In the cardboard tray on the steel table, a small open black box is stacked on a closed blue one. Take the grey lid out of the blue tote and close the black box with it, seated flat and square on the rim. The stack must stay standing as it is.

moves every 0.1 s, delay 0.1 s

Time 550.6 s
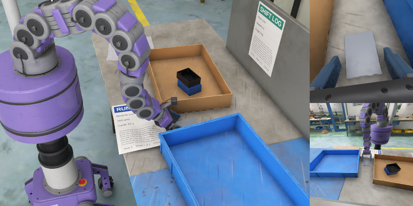C540 R527740502571567521528500404088e481639481

R498501501500500501460
R498501502500500500460
R498500503500500500460
R499501502500500501460
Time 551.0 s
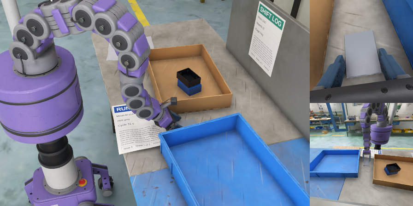C540 R527740502572567520528500404069e481639481

R499501501500500500490
R498497501500500500490
R498490501500500501490
R499478501
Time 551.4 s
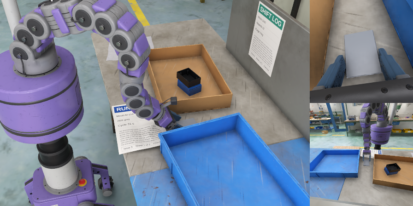C540 R527739502571567520528500404069e480639481

R500464500
R501454500
R500451499501499501500
R501451496501498502500
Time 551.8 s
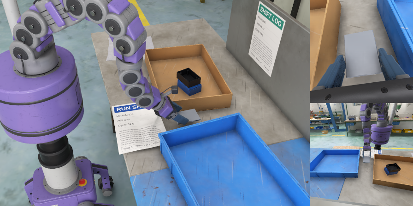C540 R527723502571567520528500404069e478625481

R503451493501497503500
R503457491501496505500e482459484
R504464490501495506500
R503474491501495506500
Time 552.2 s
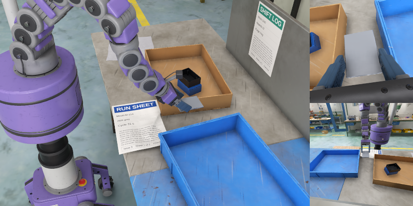C540 R528705499566571525532503405069e470605476

R501482491500496505500e487489480
R502488488498497503500e498489493
R503490490498497503500e508486505
R503490491499497504500e514484512
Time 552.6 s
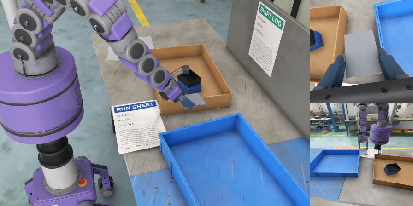C540 R529698494559575529538505408069e464599468

R503490491499496504500
R502491491499495505500
R501492490498493507500
R501492488498492508500
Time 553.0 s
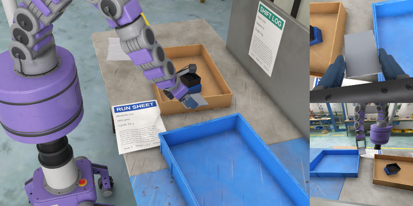C540 R531695490550580531544507411069e471592475

R503492484497490510500e512499505
R503493481495489511500
R503494479494488511500
R503495479494488510500
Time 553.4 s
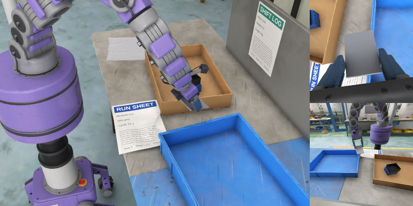C540 R532693482530590532557510418069e477591480

R504496480493488509500
R504497480492488509500
R504497480492487509500
R503498480492487508500
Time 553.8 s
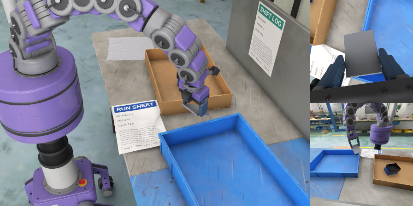C540 R533692473509597524570511429069e481596475

R504499479491488507500
R504500480489488507500
R504500480489487507500
R503501480488487507500
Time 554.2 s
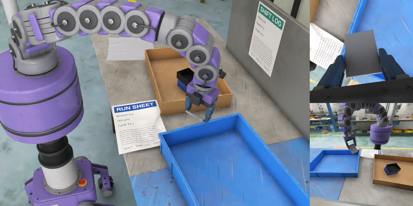C540 R535692464493599510581511442069e486604470

R504502480488488506500
R504503481488488505500
R503503482487487505500e516513516
R503503482486487505500e515510520
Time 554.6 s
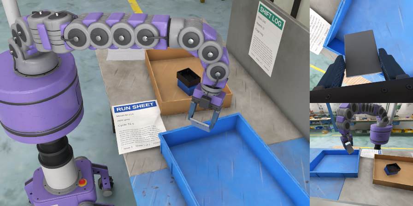C540 R537694456484598490589511456069e492614472

R504502483486487504500e511513517
R504503482486487503500
R505504482486487502500
R505504482486486502500
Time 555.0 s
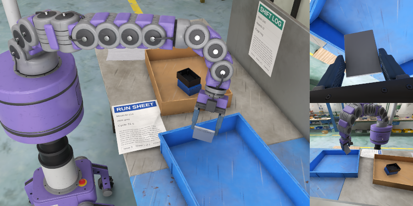C540 R540696447482593467596509472069e497618479

R505505483486487501500
R506505484486487500500
R505506485486487500500
R505506485486487499500
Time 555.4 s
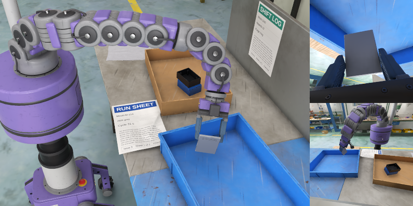C540 R542699440488583446599507489069e498621485

R506507485486487497500
R506509484486487497500
R505512485486488497500
R506515487486488496500
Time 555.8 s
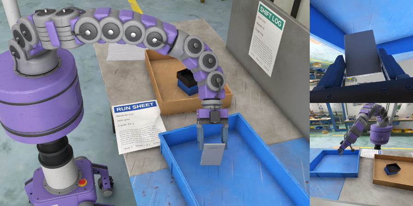C540 R546703432502569428600504507069e496625489

R505518487486488495500
R505523488487488495500
R504530490489489495500
R503533493492492496500
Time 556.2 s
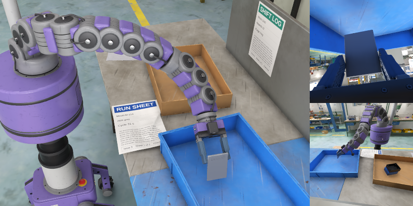C540 R549712427519553417597501523069e493637489

R501527497496495497500
R499520499498497499500
R497514499499499500500
R497510500
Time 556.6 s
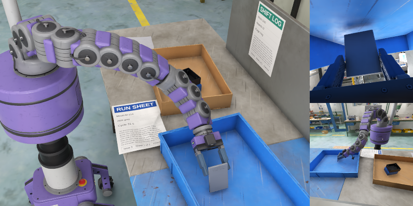C540 R550723425526547416595500530069e491652485

R498504500
R498501501
hold
hold
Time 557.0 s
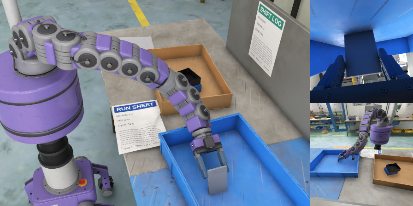C540 R550726425527546415595500530069e490655485

R499500501501500500519
hold
hold
hold
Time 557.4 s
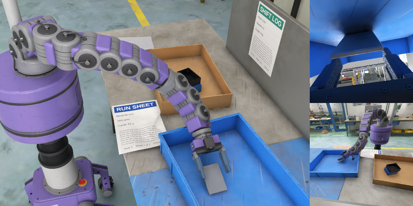C540 R550726425527547416595499530087e490656484

hold
R499494500
R498488501
R498478502502500501500
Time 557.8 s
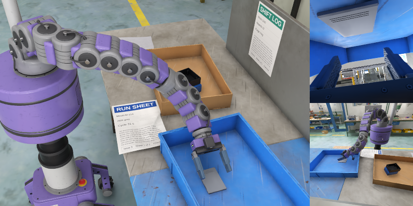C540 R550725425527547416595500530088e490655485

R498470504504500503500
R497469507508500505500
R496472510512501506500
R494478511514501507500
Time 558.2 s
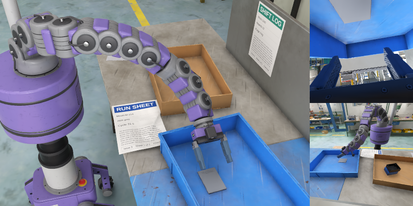C540 R549714427524555420595502530088e491640487

R496485514516501507500
R495490514516501506500
R495495513516501505500
R495498513515501504500
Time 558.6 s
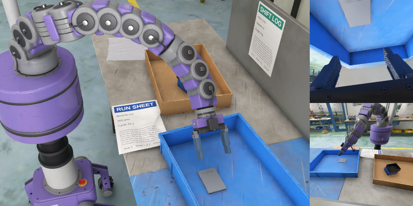C540 R547709432518574435595504530088e494623488

R496500513515501502500
R497500510512500501500
R498499506508499500500
R498499503502491505500
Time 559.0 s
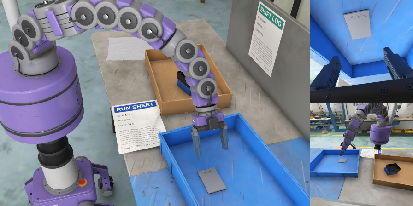C540 R546709437515586450595501530088e495616485

R498498501497479512500
R499498501494468518500
R499498501493460522500
R499498501492455524500
